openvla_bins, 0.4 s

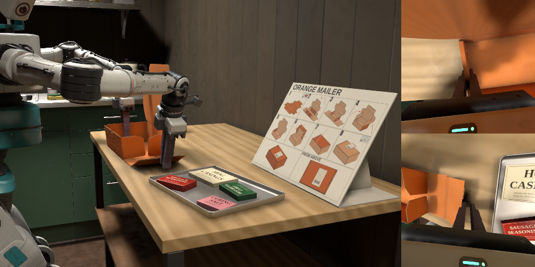R -107 88 1224, -14 87 46, 41 48 -78, 13. L -299 17 1605, 1 98 20, 43 17 -89, 9. Base. Camera 1169, 0 -98 -19

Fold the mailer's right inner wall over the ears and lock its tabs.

125 111 132 182 123 153 121 128 128 128 128 128 128 0 128 128 128
